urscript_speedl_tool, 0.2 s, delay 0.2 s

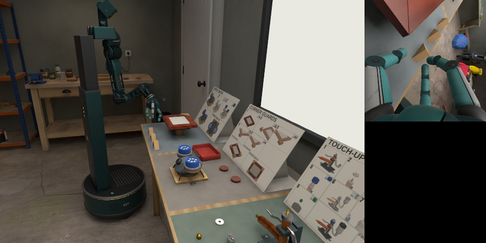R -201 520 1575, 6 61 -79, -79 -46 -42, 34, tips 0 -52 152, 11 6 152, -11 6 152. Base. Camera 609, 0 33 94, 100 0 0

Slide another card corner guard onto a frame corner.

speedl(in_tool([0.016, 0.060, 0.063, 0.23, -0.32, 0.60]), a=5)
rq_move(195)
set_thumb([0.000, 0.000, 0.000])
set_index([0.000, 0.000, 0.000])
set_middle([0.000, 0.000, 0.000])
set_base([0.000, 0.000, 0.00])
